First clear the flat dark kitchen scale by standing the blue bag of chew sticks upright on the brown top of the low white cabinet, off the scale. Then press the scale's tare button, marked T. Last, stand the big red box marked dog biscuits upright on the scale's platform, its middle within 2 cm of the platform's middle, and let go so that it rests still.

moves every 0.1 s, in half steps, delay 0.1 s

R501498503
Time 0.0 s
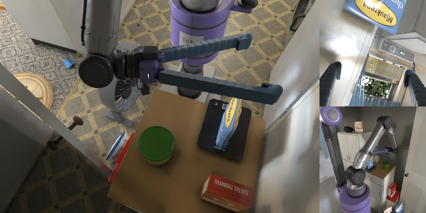C562 R566622342600507503495524597190e494530398

R501496503498500503500
R502492504497498508496
R506488506493498517500
R507486507489496527492
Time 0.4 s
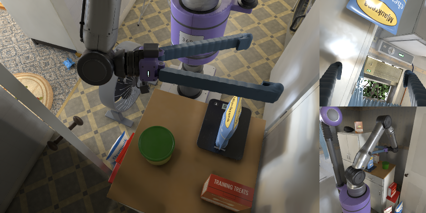C562 R567621342599513504493526596186e497525402

R506482509486496532500
R506480506485496533492
R506482506487498534500
R506482506486498536492
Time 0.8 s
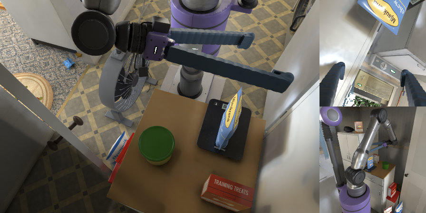C562 R568618343594534505484532593170e506515412

R506480506484498535500
R504482505484498535493
R504484505484500535500
R506482506484500535493
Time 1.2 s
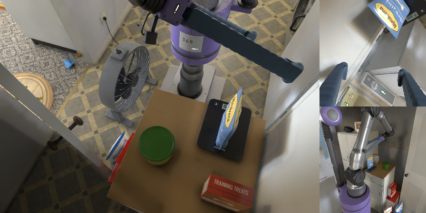C562 R569614344579561500472537589155e522501434

R504482508482500534500
R504484505482500534494
R504484505482498534500
R504484505482498534494
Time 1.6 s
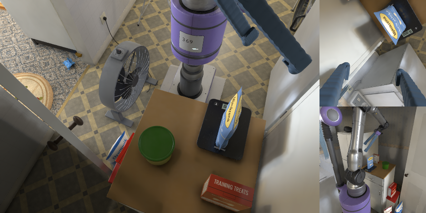C562 R570611346561578492462539584142e534494453

R502486504481500533500
R502486504479498532495
R501486503479498532500
R501488503480498530497
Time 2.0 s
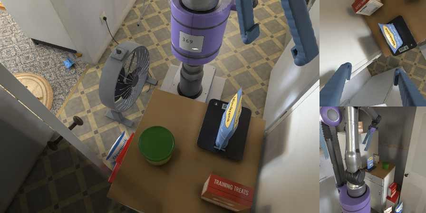C562 R570609346540589480451540577131e542491472

R501490503478496529500
R499492502477494528500
R500494500478492529500
R500494500478490529497
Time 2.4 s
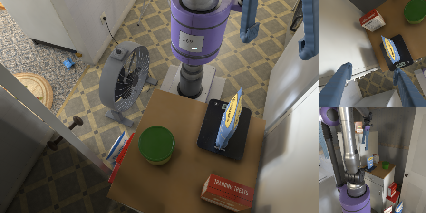C562 R570608346521592466438539568128e543490488

R499494502478490529500
R497496505481488528500
R497496505484486528500
R495496504487486527495
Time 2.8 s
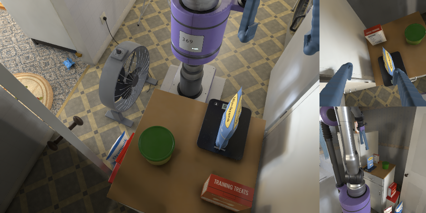C562 R570607347503589454425532557125e540491498

R493494507488488526500
R492494512489488527500
R491494513490486529500
R489494517490486529500
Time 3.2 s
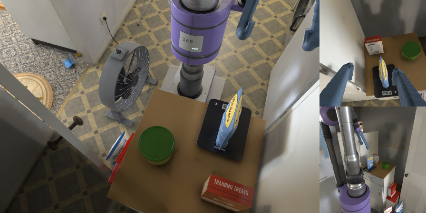C562 R568606349489583446414519547120e535491501

R488492518490486529500
R487490520490486529500
R490492515493490522500
R494496508497494512500
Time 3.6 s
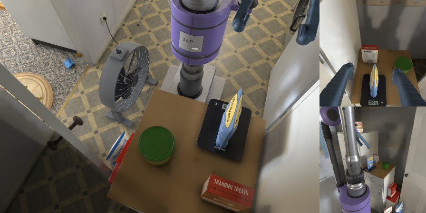C562 R566605353478575438407504537120e530492503

R498498503
R499498502502500501500
hold
hold
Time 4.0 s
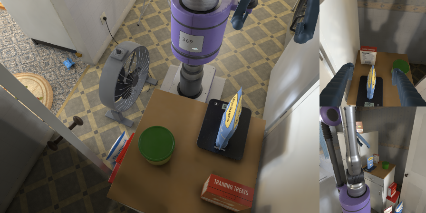C562 R565605353477575438407502536120e530492503

hold
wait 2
R502496501
hold
hold
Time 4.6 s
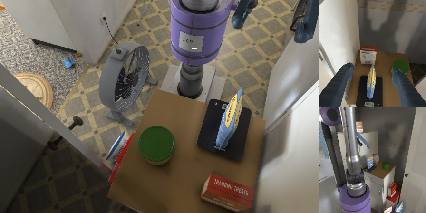C562 R565605353477575438407502537120e530492502

hold
R500500500
R500510500e500512500
R500522500e500524500
R499532502e500536500
R500538500e500540500
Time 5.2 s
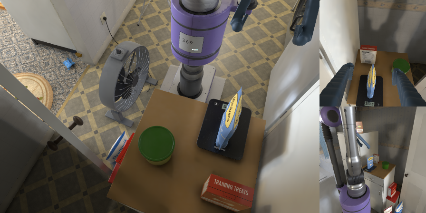C562 R565608353477575438407502537120e530497502

R500548500e502542497
R500548500e502542497
R500544500e501542498
R501540503e500542500
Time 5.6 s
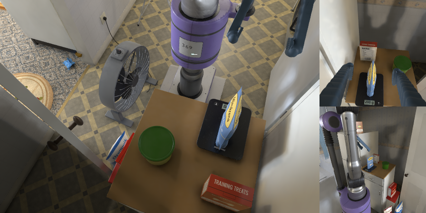C562 R565618353477575438407501537120e530503502

R502540501e500542500
R500536500e500542500
R500538500e500542500
R500538500e500542500
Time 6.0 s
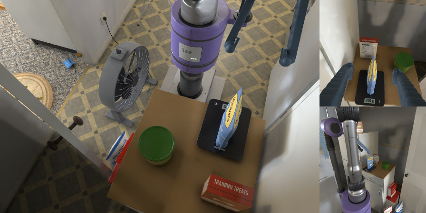C562 R565628353477575438407502537120e530515502

R500540500e500542500
R500540500e500542500
R500538500e500542500
R500538500e500542500
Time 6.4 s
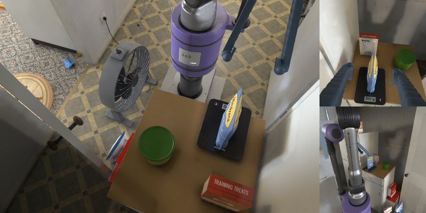C562 R565637353477575438407502537120e530524502

R500540500e500542500
R501540503e500542500
R501540503e500542500
R500536500e500540500
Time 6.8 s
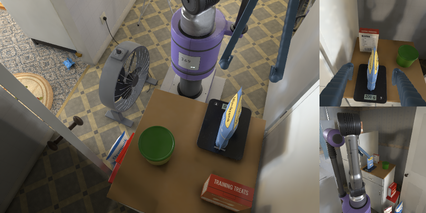C562 R565647353477575438407502537120e530533502

R500528500e499540502
R500518500e498534503
R500508500e499518502
hold
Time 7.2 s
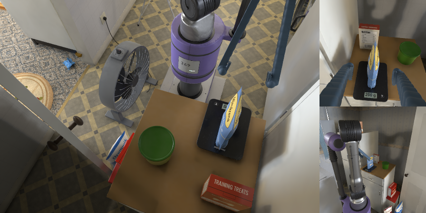C562 R565652353477575438407502537120e530540502

hold
hold
hold
R496508492
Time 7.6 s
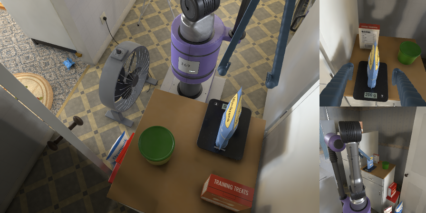C562 R565652353477575438407502537120e530540502

R491518482501498503500
R484536466501496503500
R478552454502494501493
R476562446502494501500
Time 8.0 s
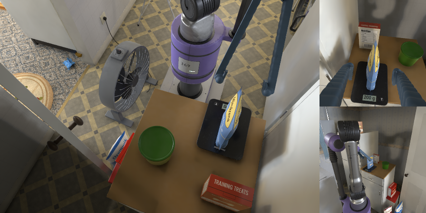C562 R562660346478576438406500534118e535539498

R477566441500494500482
R478566442500494500500
R479562448500494500486
R484554456
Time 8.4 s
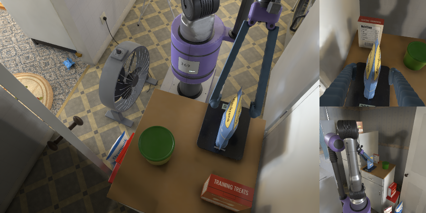C562 R557673335480576439405500530095e541538488

R487544462500498500488
R492532473
R494522479499498502500
R497508491
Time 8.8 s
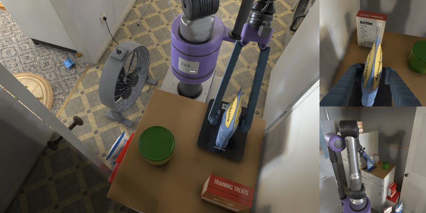C562 R555683327481577439404499528074e546538475

hold
R499498502498500499500
R500498500498500499464
R500498500500500500500
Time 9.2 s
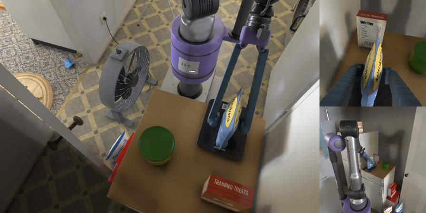C562 R554684327482576438404500528067e546538475

hold
R499498502
hold
hold
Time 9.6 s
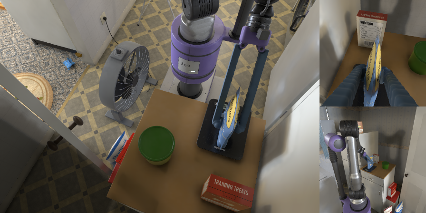C562 R554684327482576438404500528040e546538475

hold
R500486500
R496472502
R483458508500504500500
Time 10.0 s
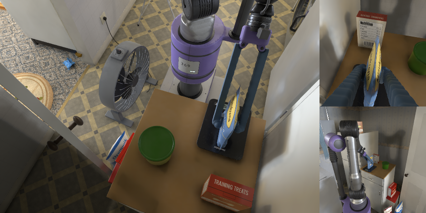C562 R554681327482577438404500528040e546538476

R464450514500508500500
R435464526500514500500
R411484537500520500500
R397494539499524502500
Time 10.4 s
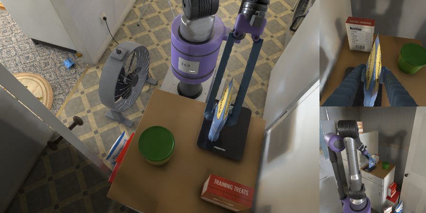C562 R541675332477577441407500537040e543538485

R395498543499524502500
R396498541501524503500
R401504540501524503500
R422524530501520503500
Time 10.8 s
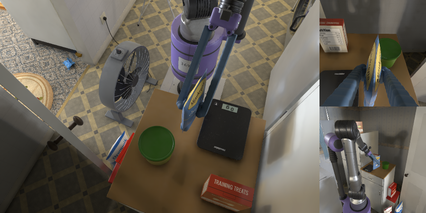C562 R521675340468577444414501550040e542538490

R447540522501514503500
R473540511
R492528504501504503500
R499512502
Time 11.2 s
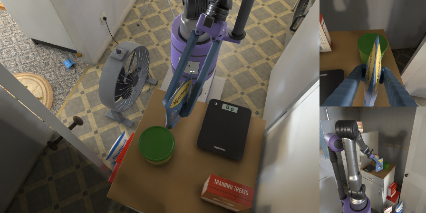C562 R511683344463576447418500557040e543538487

hold
R502498501
hold
hold
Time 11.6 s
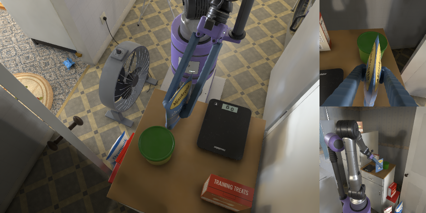C562 R511684344463576447418500557040e543538485

R499504502
R499512502
R500516500
R502514501
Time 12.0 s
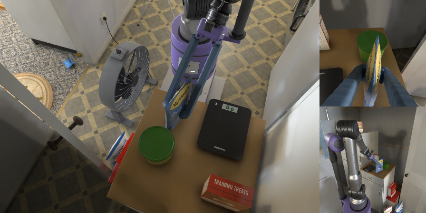C562 R511687344463576447418500557040e543538483

R501508503
hold
hold
hold
R500500500500500500532
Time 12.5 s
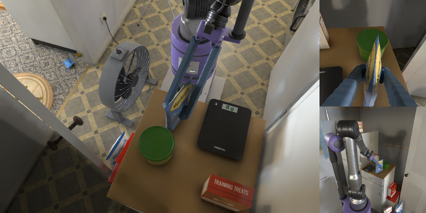C562 R511688344463576447418500557040e543538483

hold
hold
hold
hold
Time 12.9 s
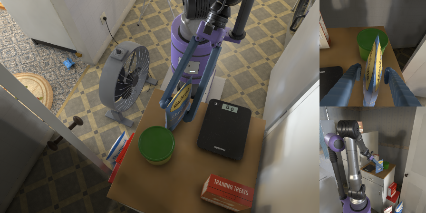C562 R511688344463576447418500557072e543538482

hold
R508494513502498501500
R520492528503496502521
R535490552506494502500
R548492568509490501520
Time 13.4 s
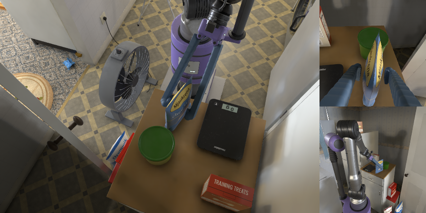C562 R514687348463577448417498556086e543538489

R557500581512484501500
R561512582516480501500
R567526569522478500500
R572536548523474501473
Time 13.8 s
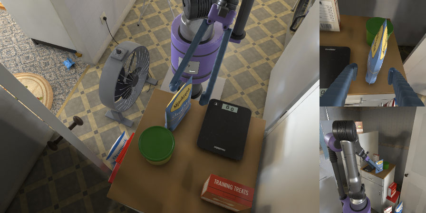C562 R526688365467580450411492545096e538539501

R572532512522472500500
R569522479516470501460
R563508446509470501460
R550496432502472501460
